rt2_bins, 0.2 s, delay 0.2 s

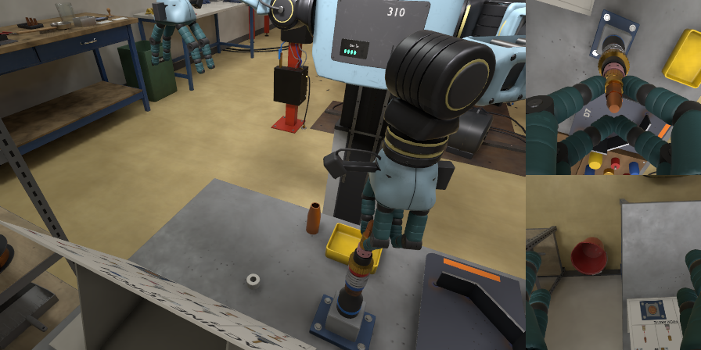R 366 -372 347, 0 0 -100, 0 100 0, 112, tips 19 -66 131, 19 66 131, -19 66 131, -19 -66 131. L 585 141 239, 0 0 -100, -93 -37 0, 9, tips 19 13 130, 19 -12 130, -19 -5 127, -19 6 127. Base. Camera 914 136 554, -71 -39 -59, -48 88 0

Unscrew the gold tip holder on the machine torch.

0 128 128 128 128 128 128 0 128 128 128 128 128 128 128 128 128 128 128 128 125 125 128 128 128 196 255 128 125 125 128 131 122 128 132 124 128 124 123 128 128 128
